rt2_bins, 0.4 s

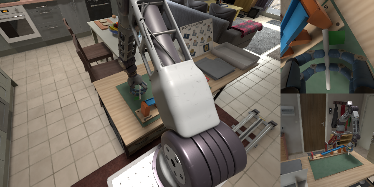R 634 -137 106, -30 -18 -94, 48 82 -31, 5, tips 19 -11 129, 18 9 129, -18 10 129, -18 -11 129. Base. Head -31 49. Camera 165 150 744, 56 -34 -76, -52 -85 0

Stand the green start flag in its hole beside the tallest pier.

0 122 134 140 123 157 177 255 128 128 128 128 128 128 128 128 128 128 128 128 128 128 128 128 128
